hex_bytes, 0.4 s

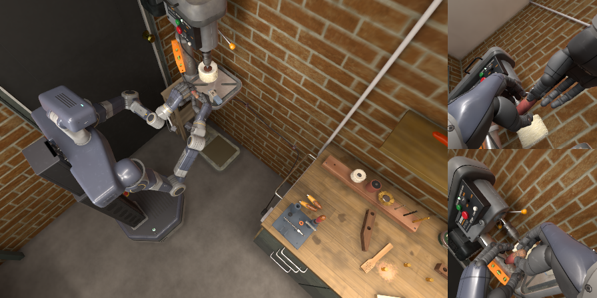R -147 1022 781, -46 1 89, 83 -34 43, 13, tips 15 33 124, 21 60 126, 4 62 126, -13 55 122, -28 57 109. L -167 1025 810, 75 20 63, -21 98 -6, 38, tips 15 -20 124, 21 -73 126, 4 -74 126, -12 -73 121, -27 -76 109. Base. Camera 1295, -1 90 43, 100 1 0

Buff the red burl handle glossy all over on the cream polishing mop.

7FD8038057FF7FC744FF38008008008008008008008008008008008008008008007F87F98096EF84B825992800800800800800800800800800800800800800800800800800800
